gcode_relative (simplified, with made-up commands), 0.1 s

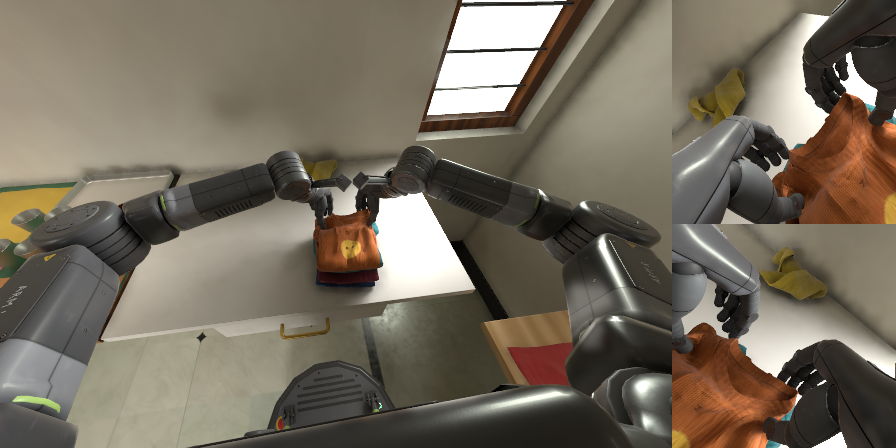R 495 -155 914, -15 13 -98, 98 18 -12, 41, tips 15 19 125, 21 75 125, 4 75 126, -12 75 122, -28 77 109. L 500 -43 914, -16 -11 -98, -93 34 12, 41, tips 15 -19 124, 21 -75 125, 4 -75 125, -13 -75 122, -28 -77 109. Base. Head -8 48. Camera 89 -12 1383, 63 -9 -77, -14 -99 0

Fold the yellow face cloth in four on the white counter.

T1 G91 G1 X1.4 Y0.1 Z0.1 A0.0 B0.0 C0.0 S40.0
T2 G91 G1 X1.4 Y-1.0 Z-0.3 A0.0 B-0.4 C0.0 S40.6
